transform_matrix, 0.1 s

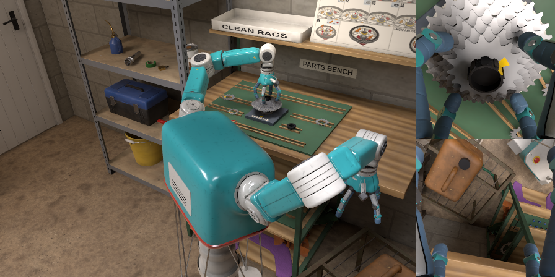R 294 -383 1002, 0 0 -100, 0 100 0, 126, tips 0 -73 123, 72 0 123, 0 72 123, -72 0 123. L 477 380 966, 0 -1 -100, -77 -63 1, 79, tips 0 46 123, 46 0 123, 0 -46 124, -47 0 124. Base. Camera -417 -983 1824, 33 77 -55, 90 -44 -7
right matrix: -1.000 0.000 -0.001 0.294 0.000 1.000 0.001 -0.383 0.001 0.001 -1.000 1.002; gripper: 0.126; thumb: 0.000 -0.073 0.123; index: 0.072 0.000 0.123; middle: 0.000 0.072 0.123; ring: -0.072 0.000 0.123
left matrix: 0.633 -0.774 -0.005 0.477 -0.774 -0.633 -0.007 0.380 0.002 0.008 -1.000 0.966; gripper: 0.079; thumb: 0.000 0.046 0.123; index: 0.046 0.000 0.123; middle: 0.000 -0.046 0.124; ring: -0.047 0.000 0.124
base: 0.000 0.000 0.000

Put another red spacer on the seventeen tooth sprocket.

right matrix: -1.000 -0.001 0.000 0.294 -0.001 1.000 0.000 -0.384 0.000 0.000 -1.000 1.002
left matrix: 0.633 -0.774 -0.005 0.478 -0.774 -0.633 -0.007 0.380 0.002 0.008 -1.000 0.973; gripper: 0.083; thumb: 0.000 0.048 0.123; index: 0.049 0.000 0.123; middle: 0.000 -0.049 0.124; ring: -0.048 0.000 0.124
